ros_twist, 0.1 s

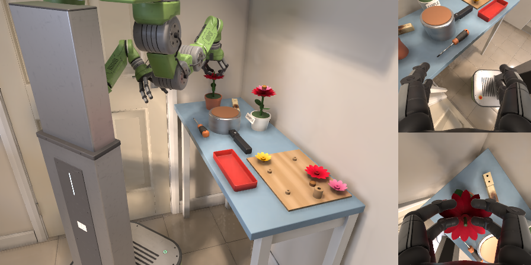R 675 -93 182, 21 3 -98, 17 -99 1, 23, tips 18 -20 130, 18 19 130, -18 19 130, -18 -19 130. L 364 37 150, -1 -69 -73, -100 0 2, 126, tips 18 74 147, 18 -74 147, -18 -74 147, -18 74 147. Base. Camera -639 -762 644, 76 44 -48, 51 -86 2

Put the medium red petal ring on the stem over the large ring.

right_twist: {linear: {x: 0.000, y: 0.000, z: 0.000}, angular: {x: 0.00, y: 0.00, z: 0.00}}
right_gripper: {position: 0.025}
right_thumb: {thumb_x: 0.000, thumb_y: 0.010, thumb_z: -0.001}
right_index: {index_x: 0.000, index_y: 0.000, index_z: 0.000}
right_middle: {middle_x: 0.000, middle_y: 0.000, middle_z: 0.000}
right_ring: {ring_x: 0.000, ring_y: 0.000, ring_z: 0.000}
left_twist: {linear: {x: 0.000, y: 0.000, z: 0.000}, angular: {x: 0.00, y: 0.00, z: 0.00}}
left_gripper: {position: 0.126}
left_thumb: {thumb_x: 0.000, thumb_y: 0.000, thumb_z: 0.000}
left_index: {index_x: 0.000, index_y: 0.000, index_z: 0.000}
left_middle: {middle_x: 0.000, middle_y: 0.000, middle_z: 0.000}
left_ring: {ring_x: 0.000, ring_y: 0.000, ring_z: 0.000}
cmd_vel: {linear: {x: 0.000, y: 0.000}, angular: {z: 0.00}}
